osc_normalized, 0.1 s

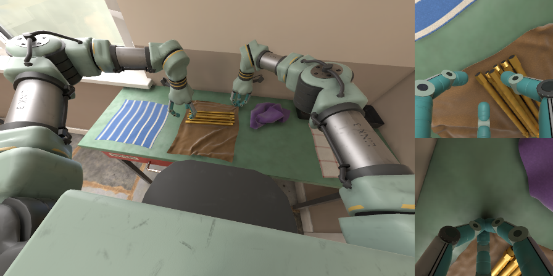R 653 -49 759, 3 1 -100, -100 -2 -3, 0, tips 0 -5 148, 5 4 147, -9 4 148. L 505 183 803, 7 0 -100, 100 1 7, 50, tips 0 34 146, 28 -16 146, -28 -16 146. Base. Head 10 56. Camera 97 13 1245, 55 10 -83, 17 -99 0

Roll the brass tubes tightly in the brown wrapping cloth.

[0.000, 0.000, 0.000, 0.000, 0.000, 0.000, 0.31, 0.000, 0.000, 0.000, 0.000, 0.000, 0.000, 0.000, 0.000, 0.000, 0.088, 0.014, -0.003, -0.001, 0.011, -0.002, 0.69, 0.000, -0.059, -0.023, -0.075, 0.038, -0.036, 0.075, 0.038, -0.035, 0.000, 0.000, 0.000, 0.000, 0.000]
